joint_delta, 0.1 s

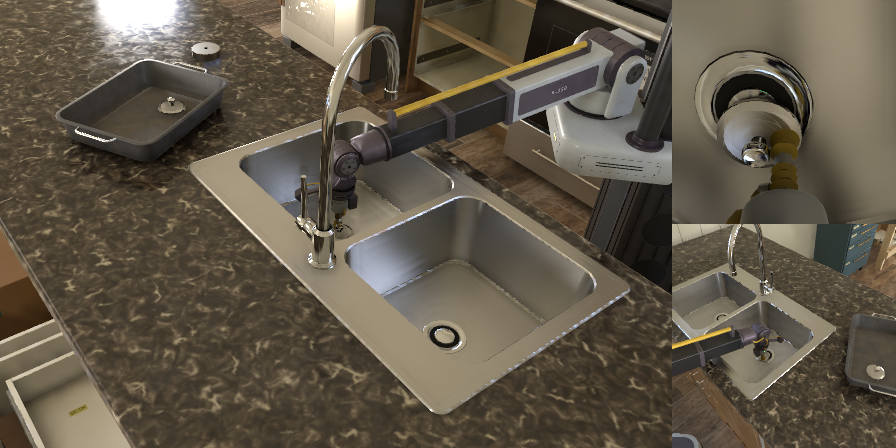R joints -34 81 138 136 0 -81 0, 665 421 10, 0 0 -100, 57 -82 0, 0. Torso joints 563. Camera 540 1726 1056, 8 -78 -62, -99 -14 5

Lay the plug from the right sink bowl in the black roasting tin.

R504528500500500472501500
